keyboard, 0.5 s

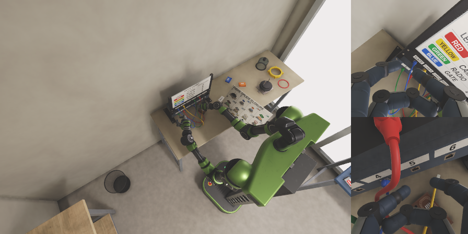R 159 1626 936, -38 75 55, 92 21 34, 0, tips 0 -7 145, 12 39 142, -12 -22 98. L -28 1401 678, -40 55 74, 51 -53 67, 0, tips 0 13 146, 12 -21 146, -12 22 97. Base. Camera 2552, -4 89 45, 100 5 0

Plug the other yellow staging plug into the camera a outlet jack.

R> d30 w3 i1 e13 l3
